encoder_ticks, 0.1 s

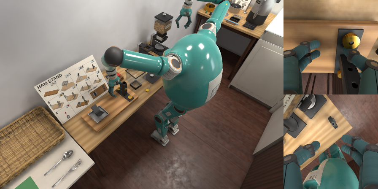R joints 85 104 -42 136 122 -97 -171, 277 -298 321, 2 1 -100, -63 -77 -2, 44, tips 0 -31 145, 12 30 147, -12 30 147. L joints -52 134 27 113 -68 46 -61, 300 397 56, -18 -1 -98, -1 -100 1, 46, tips 0 33 146, 12 -30 147, -12 -30 147. Torso joints 468. Base. Camera -352 883 1059, 40 -47 -79, -73 -69 4
3014,3231,1573,3596,3437,946,99,44,0,-31,145,12,30,147,-12,30,147,1451,3575,2354,3339,1277,2574,1350,46,0,33,146,12,-30,147,-12,-30,147,468,0,0,2048

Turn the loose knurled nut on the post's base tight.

3013,3231,1572,3595,3436,946,98,44,0,-31,145,12,30,147,-12,29,147,1446,3570,2358,3311,1292,2582,1323,39,0,26,144,12,-30,147,-12,-30,147,468,0,0,2048
